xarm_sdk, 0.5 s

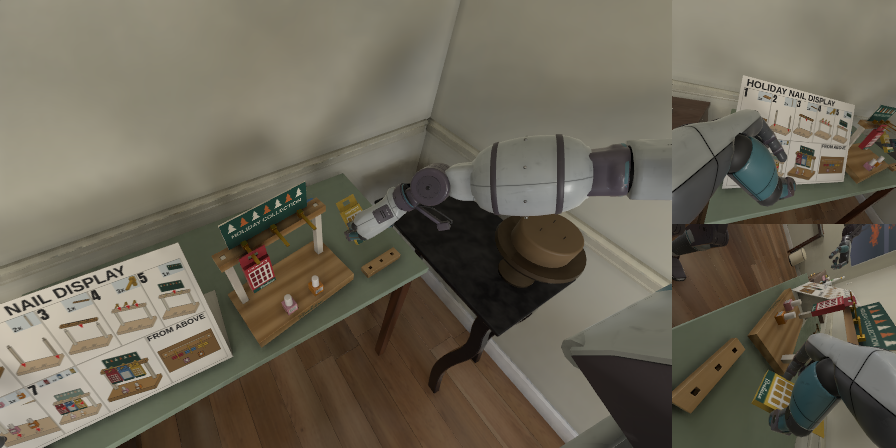R 602 -293 878, 61 2 -80, -16 98 -10, 34, tips 22 20 153, 22 92 155, 9 55 79. L 344 427 964, 11 -76 -64, -99 -13 -1, 15, tips 22 -33 153, 23 -84 155, 9 -54 93. Base. Camera 140 -30 1511, 60 -25 -76, -38 -92 0
right.set_servo_cartesian([601.7, -293.0, 878.2, -172.8, 36.7, -166.4])
right.set_gripper_position(240)
right.move_thumb(21.6, 19.5, 153.3)
right.move_index(22.0, 91.8, 154.7)
right.move_middle(8.9, 55.4, 78.8)
left.set_servo_cartesian([343.6, 427.5, 963.6, -179.4, -49.9, -82.7])
left.set_gripper_position(109)
left.move_thumb(21.6, -33.2, 152.9)
left.move_index(23.3, -83.6, 154.8)
left.move_middle(8.8, -54.1, 92.5)
base.move(0.0, 0.0, 0.0)

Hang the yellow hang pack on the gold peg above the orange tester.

right.set_servo_cartesian([552.2, -272.0, 888.3, -171.0, 52.3, -161.6])
right.set_gripper_position(130)
right.move_thumb(22.4, 32.9, 151.4)
right.move_index(23.6, 79.1, 152.8)
right.move_middle(8.9, 55.5, 78.8)
left.set_servo_cartesian([343.7, 427.6, 962.7, -179.6, -49.8, -82.6])
left.set_gripper_position(108)
left.move_thumb(20.8, -33.1, 152.9)
left.move_index(22.8, -82.8, 154.1)
left.move_middle(8.0, -54.2, 92.9)
